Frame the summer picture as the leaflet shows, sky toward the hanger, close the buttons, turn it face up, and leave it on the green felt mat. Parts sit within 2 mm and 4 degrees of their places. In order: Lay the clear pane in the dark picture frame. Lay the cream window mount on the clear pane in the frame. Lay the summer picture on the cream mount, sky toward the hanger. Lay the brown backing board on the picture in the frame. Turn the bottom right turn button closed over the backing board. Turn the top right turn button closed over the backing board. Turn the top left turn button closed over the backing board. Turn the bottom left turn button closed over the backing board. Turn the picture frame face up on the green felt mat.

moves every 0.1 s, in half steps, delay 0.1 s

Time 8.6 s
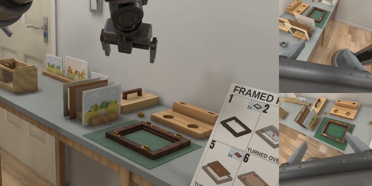C516 R494549506506567574598508484110e481490394 L375556594570559460445509417110e268527600

hold
B504500500
B513500500
B520500500
B516500500
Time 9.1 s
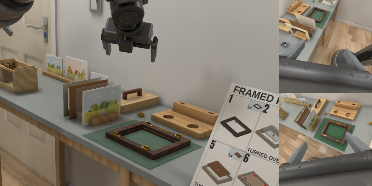C516 R496549510506566575598508484110e483490398 L377555598570559460445509417110e270527604

hold
hold
hold
hold
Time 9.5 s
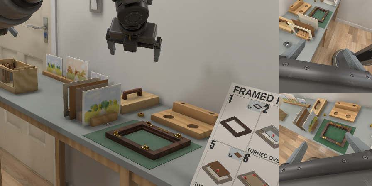C516 R497549512506567574598508484110e484490400 L378556600570559460445509417110e271527606

hold
hold
hold
hold
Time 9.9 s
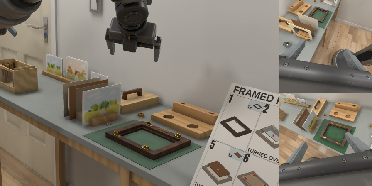C516 R497550513506567574598508484110e484490400 L378556600570559460445508417110e271527606

hold
hold
hold
hold
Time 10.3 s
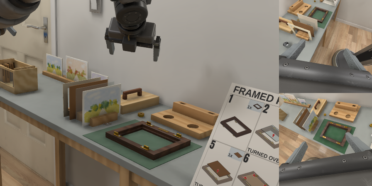C516 R497549512506567574598508484110e484490399 L378555600570559460445509417110e271527606

R501504503501502503500
R500512507500504507500e514518504
R501522513501506513500e522532514
R502532523500508519500e532546516
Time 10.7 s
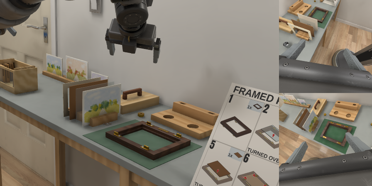C516 R497551513506567574598511482110e485491400 L377555600570559460445509417110e271527606

R499542531499510523500e539552528
R492550541497512529500e547560541
R488556547496512531500e550564552
R481560557492510533500e555568565
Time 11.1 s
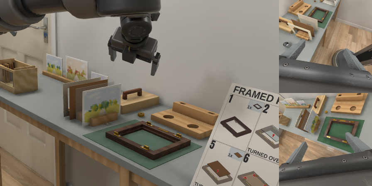C516 R496559519499568574593528476110e492501405 L378556600570559460445509417110e271527606

R475564567488510533500e559566585
R468564575485510531500e559560603
R460564579481510528500
R453558582479508525500e548542627 Le499500502
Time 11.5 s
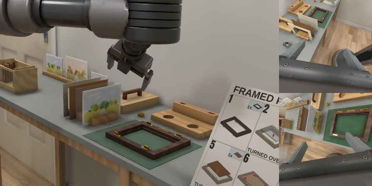C516 R491572533489572569583545467110e503513421 L378556600570559460445509417110e271527606

R453552582475506520500e542526640
R457544580472506510500e533504651
R461538575470508502500e521490653
R468528570471508493500e508472651 Le500500500
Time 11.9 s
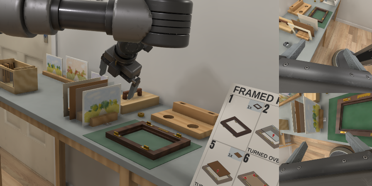C516 R482582548483581556576547455110e512519447 L378555600570559460445509417110e271527606

R478516562473510487500e496458644
R491504557476510482500e485448636
R503494550479512477500e474440627
R512484547483514472500e468434613
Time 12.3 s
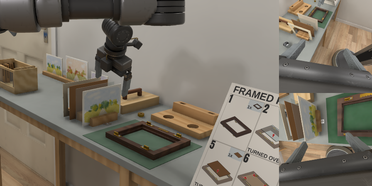C516 R479585562496592540576529441110e510509482 L378556600570559460445509417110e271527606

R521476540487514470500e462430597
R525468535491514470500e459432583
R526464529494514472500e459438569
R526462526495512475500e463446557
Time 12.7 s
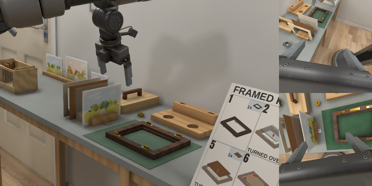C516 R484579569518593533573510433110e503496499 L378556600570559460445509417110e271527606

R523468520497510479500e467454543
R517476514499508483500e472464532
R511482509
R507490504501502496500
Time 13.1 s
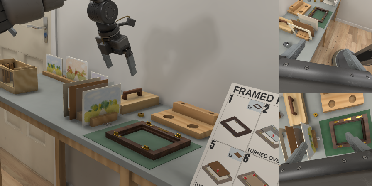C516 R487574573530590530570501429110e498489505 L378556600570559460445509417110e271527606

hold
hold
hold
hold
R490506508500500500460
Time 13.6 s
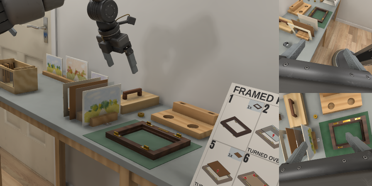C516 R488574573531590530570500428110e497489505 L378556600570559460445509417110e271527606

R480512516500500500460
R463522531498500499460
R451530545
R440536554500500500460
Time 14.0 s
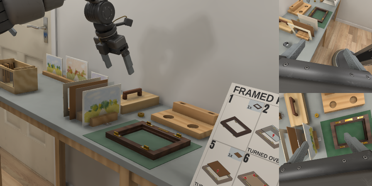C516 R484576576531590530570500428095e495490510 L378556600570559460445509417110e271527606

R437540556500500500460
R435540555500500500464
R438540555
R439538553e442522562
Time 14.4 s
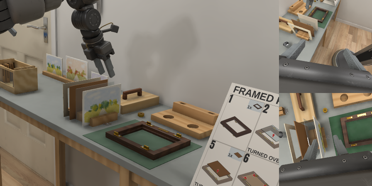C516 R472583586531590529570499428037e486494524 L378556600570559460445509417110e271527606

R444536549
R456526538
R469518525
R485508512
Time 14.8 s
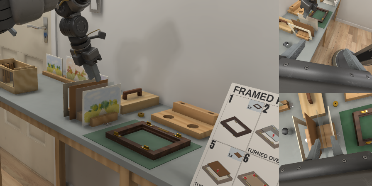C516 R461590596531590529570499428030e475499536 L378556600570559460445509417110e271527606

hold
hold
hold
hold
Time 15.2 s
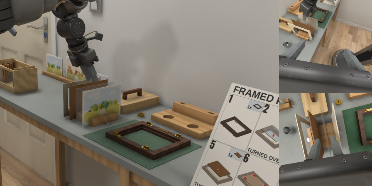C516 R460592598531590530570500428030e473500537 L378556600570559460445509417110e271527606

R504508505
R509520508501500498500
R512532510
R514538512
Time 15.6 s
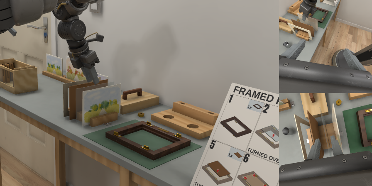C516 R461594599531590530570499428030e473502538 L378556600570559460445509417110e271527606

R514534512502500501500
R511524509502500501470
R505512503
hold
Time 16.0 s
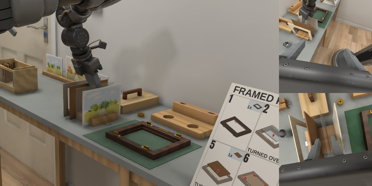C516 R463600601531590530570500428027e473507538 L378556600570559460445509417110e271527606

hold
hold
R500500500
R500498500
R500490500
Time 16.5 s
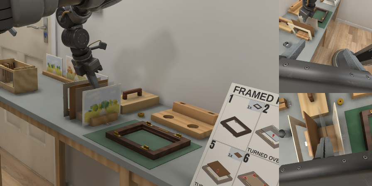C516 R463600601531590530570500428002e473507538 L378556600570559460445509417110e271527606

R500476500
R500448500
R498420499
R498392499e498426484
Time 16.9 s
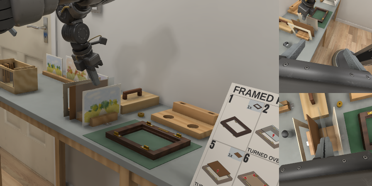C516 R463591601531590531570500428002e474501537 L378556600570559460445509417110e271527606

R501378496e497416479
R509378489502506501500e494408472
R522390478504516501500e499412466
R543424456507528500500e514432457
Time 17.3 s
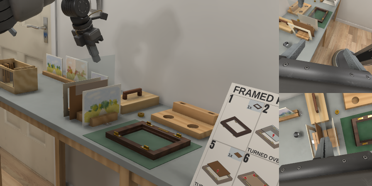C516 R464571600532590531568501427002e474488533 L378556600570559460445509417110e271527606

R562456438512540500500e526448450
R577486424513548502500e538470446
R582502420516550501500e547490447
R579524420516550501500e550512454
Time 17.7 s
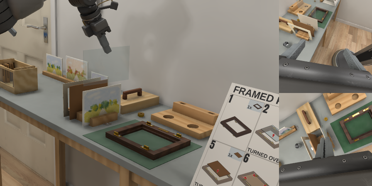C516 R476563587539588528546508411002e478477524 L378556600570559460445509417110e271527606

R576540425516552501500e547522461
R573552426515552503500
R571554429515550503500
R570558426515550503500
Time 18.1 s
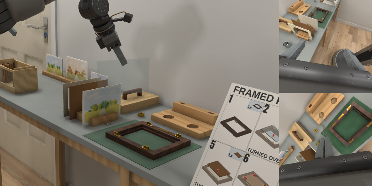C516 R492572571548585522509520402002e490483514 L378556600570559460445509417110e271527606

R570558426516552501500
R570558426516552501500
R568556430516552501500
R559556436513550502500e528538473
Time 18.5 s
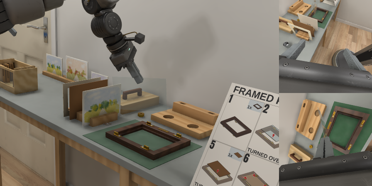C516 R506584556553584513475531408002e498492507 L378556600570559460445509417110e271527606

R550552446513548502500e518532483
R530540465512538500500
R514526483509526501500
R503512495504514501500
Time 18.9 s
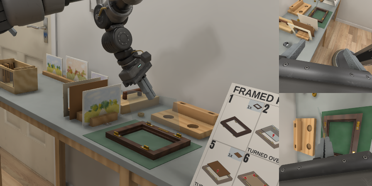C516 R513592549555584506453537420002e500497504 L378556600570559460445509417110e271527606

hold
hold
hold
R497510498
R496522495
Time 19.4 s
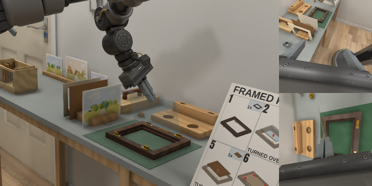C516 R513593549555584505449538422002e500498505 L378556600570559460445509417110e271527606

R498530496501502498500
R498530499
R499524504500506500500
R503518509500512500500
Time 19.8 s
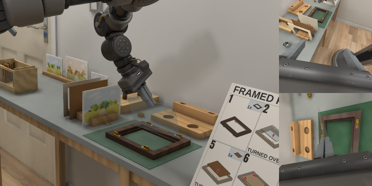C516 R513598548555583504449538423002e500502507 L378556600570559460445509417110e271527606

R505510518500520500500
R509504523500526500500
R509500523500526500500
R507500519502522501500
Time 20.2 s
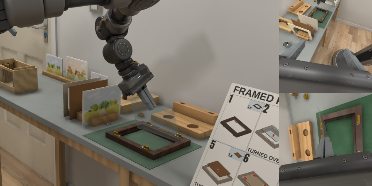C516 R514600551555583498440538429002e497504512 L378556600570559460445509417110e271527606

hold
R501498506502506501500
hold
R500498500
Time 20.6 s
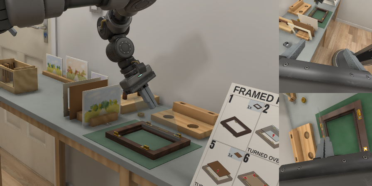C516 R515601553554584492433538436002e495505516 L378556600570559460445509417110e271527606

hold
R500500500500500500540
hold
hold
hold
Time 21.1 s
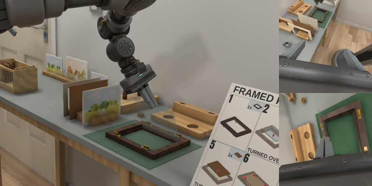C516 R515600553554584492432537437009e495505516 L378556600570559460445509417110e271527606

hold
hold
hold
hold
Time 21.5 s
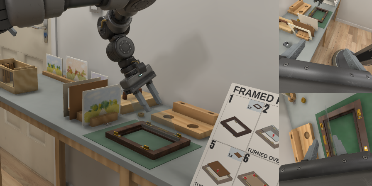C516 R515600554554584492432538437042e495505516 L378556600570559460445509417110e271527606

R494504494
R484512485
R473526472
R465538465e498520506
R462548463
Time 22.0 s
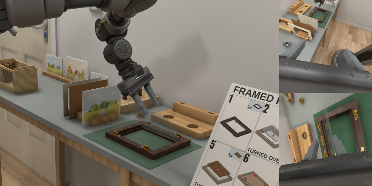C516 R511604550554584492432538437042e496508516 L378556600570559460445509417110e271527606

R464552467
R470554473
R479550481
R485542486
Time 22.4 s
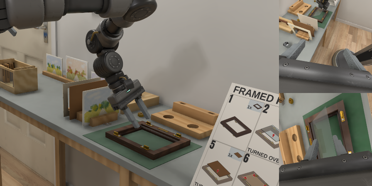C516 R506613544554584492432538437042e495513517 L378556600570559460445509417110e271527606

R491532489
R491522492
R491510492
R489502491
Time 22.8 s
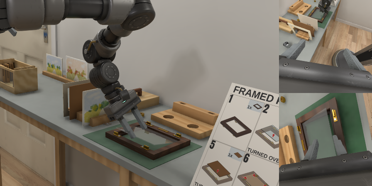C516 R503620542554584492432538437042e494518518 L378556600570559460445509417110e271527606

R491500489
R493500493
hold
hold
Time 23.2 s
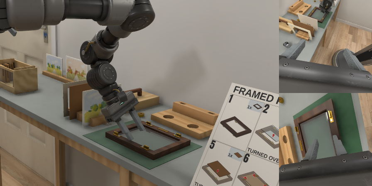C516 R501620540554584492432538437042e494519518 L378556600570559460445509417110e271527606

hold
R498488503498492499488
R493474510496482499500
R484456525491470499500e488460514
R471442541488460500500e473438530
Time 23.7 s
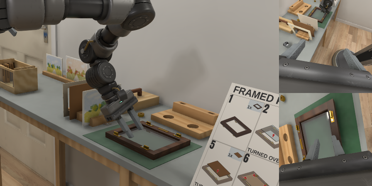C516 R501617542555584495438536431030e494515519 L378556600570559460445509417110e271527606

R453436560487452498500e460430543
R443434572484448499500e454436544
R436438582484446499500e454444541
R435442584486446500500e451450537
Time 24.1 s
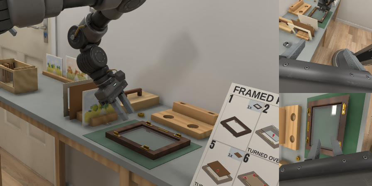C516 R493606552556583504460530414030e488505525 L378555600570559460445509417110e271527606

R433442587486446500500
R433444587486448500500
R428452591486448500500
R426464595486446500500
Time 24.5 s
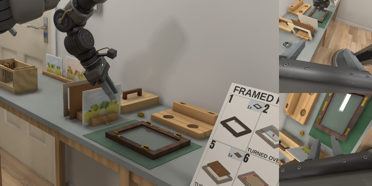C516 R480595569552584515494521402030e478496532 L378556600570559460445509417110e271527606

R423476595486446500500
R422482597486446500500
R421488599487446498500
R420494596487446498500
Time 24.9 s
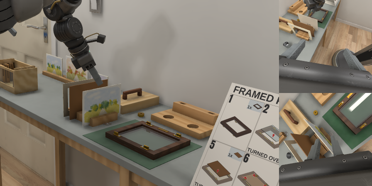C516 R465589587545586524529511405030e468493539 L378556600570559460445509417110e271527606

R422502593486448500500
R430510585487452501500
R447514566490462501500
R464512543496474499500
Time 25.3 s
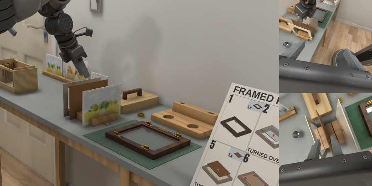C516 R448590608535589530563501422030e455496547 L378556600570559460445509417110e271527606

R483506522497486501500
hold
hold
hold
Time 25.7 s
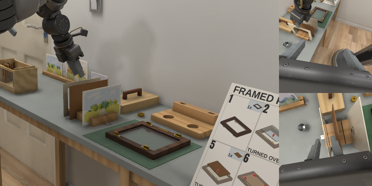C516 R445591612532589531570499428030e453497548 L378556600570559460445509417110e271527606

hold
R503510502
R508522505
R514534512e509540504
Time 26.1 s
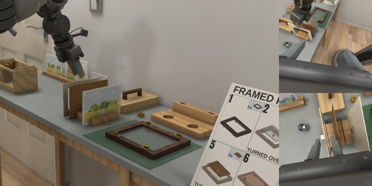C516 R445591612532589531569500428030e453497548 L378556600570559460445509417110e271527606

R516540515502500501500
R516536513
R511526509503500499470
R504512505
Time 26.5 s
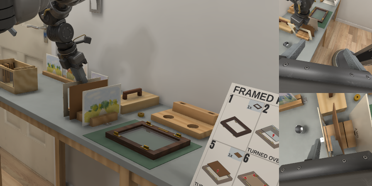C516 R449599615532590531569500428030e454505549 L378556600570559460445509417110e271527606

R500506500500500500500
R500500500
hold
hold
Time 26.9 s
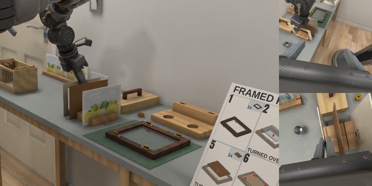C516 R449600615532589531569500428002e454506549 L378556600570559460445509417110e271527606

R500498500
R498488499
R498474499
R500444500
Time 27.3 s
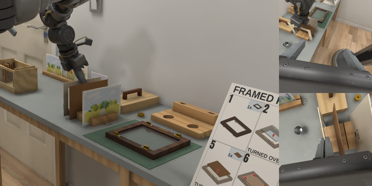C516 R449599615532589531569500428002e454506549 L378556600570559460445509417110e271527606

R500416500
R500384500
R503372495500502500500
R514372485503508499500
